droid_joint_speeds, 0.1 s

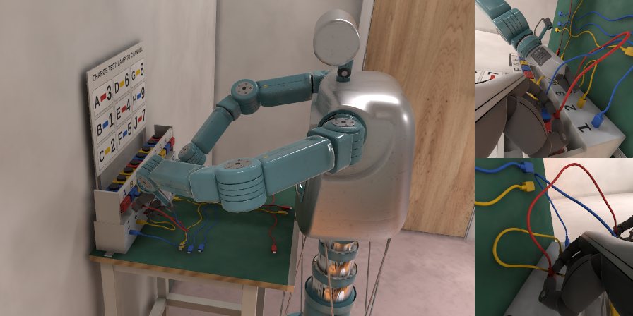R joints 88 -3 -124 61 37 -9 14, 595 110 52, 65 6 -76, -7 100 2, 4, tips 19 34 107, 18 59 108, 7 46 63. L joints 92 53 -102 89 115 -32 -86, 585 219 146, 55 -2 -83, 5 100 2, 4, tips 18 -34 107, 19 -59 108, 6 -45 62. Torso joints 318. Base. Camera 155 1277 847, 13 -89 -43, -98 -17 5

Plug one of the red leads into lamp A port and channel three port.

[0.00, 0.00, 0.00, 0.00, 0.00, 0.00, 0.00, 1.00, 0.000, 0.000, 0.000, 0.000, 0.000, 0.000, 0.000, 0.000, 0.000, 0.00, 0.00, 0.00, 0.00, 0.00, 0.00, 0.00, 1.00, 0.000, 0.000, 0.000, 0.000, 0.000, 0.000, 0.000, 0.000, 0.000, 0.000, 0.000, 0.000, 0.00]
